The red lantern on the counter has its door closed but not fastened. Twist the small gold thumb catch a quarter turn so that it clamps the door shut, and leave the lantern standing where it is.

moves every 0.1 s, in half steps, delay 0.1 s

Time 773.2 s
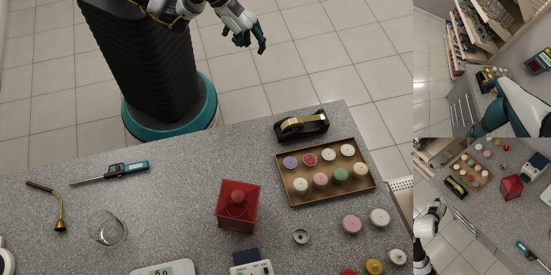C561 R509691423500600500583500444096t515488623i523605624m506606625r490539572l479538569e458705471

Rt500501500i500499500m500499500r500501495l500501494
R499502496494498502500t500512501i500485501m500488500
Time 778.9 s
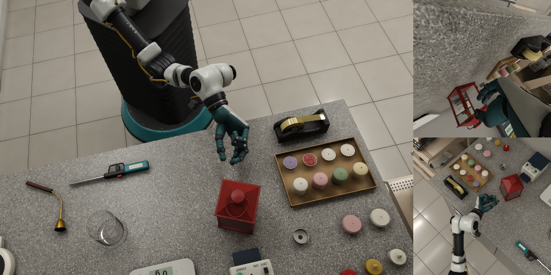C561 R495721347488508401582557495018t515530624i524564625m506563625r490540566l479539560e441744445

Re521532481
Re521530481
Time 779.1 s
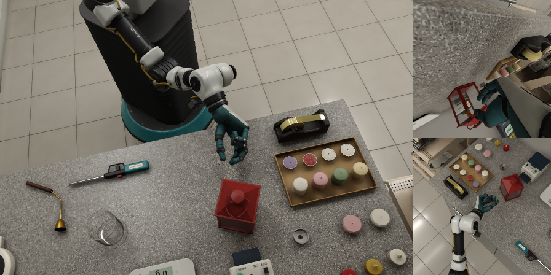C561 R495721347488508401582557495018t515530624i524564625m506563625r490540566l479539560e443748443

Re521528481
Re521528481
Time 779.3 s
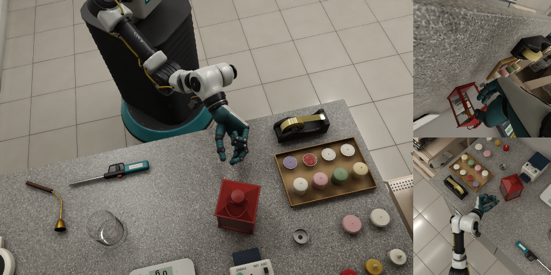C561 R495721347488508401582556495018t515530624i524564625m506563625r490540566l479539560e445751441

Re523528480
Re523528480
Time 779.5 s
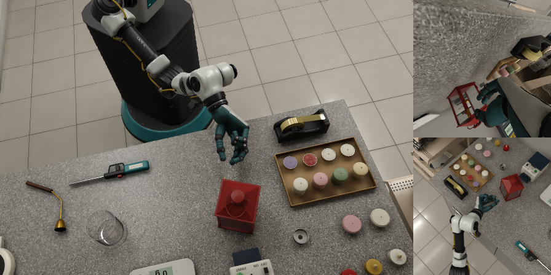C561 R495721347488508401582556495018t515530624i524564625m506563625r490540566l479539560e448754440

R499496503e524526482
Re524526482
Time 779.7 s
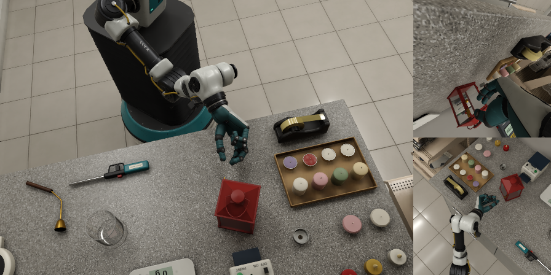C561 R495721347488508401582557495018t515530624i524564625m506563625r490540566l479539560e450757438

Re522522483
R499496503e517518486
